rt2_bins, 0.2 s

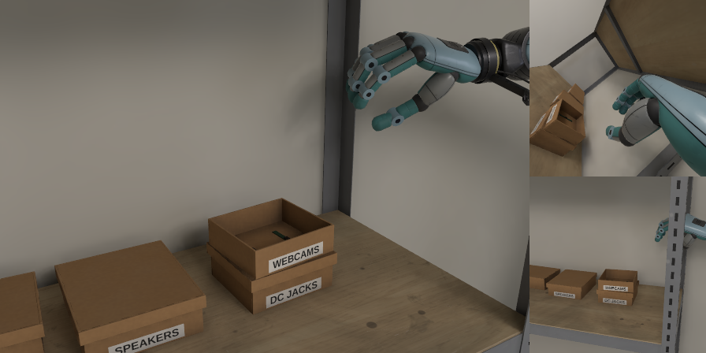R 437 521 1396, 39 65 -65, -1 71 70, 37, tips 18 28 148, 25 83 149, 5 83 149, -15 83 145, -33 86 130. Camera -135 1024 1569, 82 -46 -35, -50 -87 -1

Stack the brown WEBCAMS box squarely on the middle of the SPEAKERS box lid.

0 132 138 121 111 105 128 174 128 128 128 128 128 128 128 128 128 128 128 128 128 128 128
